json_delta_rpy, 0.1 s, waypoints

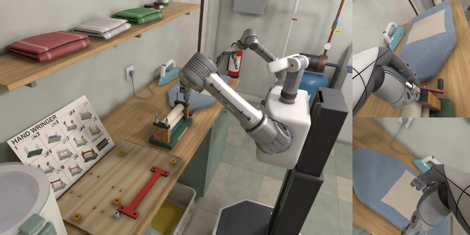R 412 -534 1106, 0 0 -100, 100 0 0, 104, tips 9 -10 133, 25 112 135, 7 113 135, -11 113 131. L 555 -143 1032, 1 -8 -100, -43 90 -7, 8, tips 16 -37 134, 26 -61 136, 7 -62 135, -11 -46 60. Base. Camera 164 1111 1747, 28 -79 -54, -93 -35 3

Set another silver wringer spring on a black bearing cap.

{"right": {"position": {"x": -0.1, "y": -0.2, "z": -0.1}, "rotation": {"roll": -0.1, "pitch": -0.1, "yaw": 0.0}}, "left": {"position": {"x": -0.3, "y": -0.9, "z": -13.5}, "rotation": {"roll": 0.3, "pitch": -0.2, "yaw": 0.0}, "grip": 0.00, "thumb": {"thumb_x": -2.0, "thumb_y": -15.0, "thumb_z": -4.9}, "index": {"index_x": -2.6, "index_y": 7.3, "index_z": -2.9}, "middle": {"middle_x": 0.1, "middle_y": 7.4, "middle_z": -3.1}, "ring": {"ring_x": 0.1, "ring_y": 1.1, "ring_z": 1.0}}, "base": {"forward": 0.0, "left": -0.5, "turn_left": 0.0}}
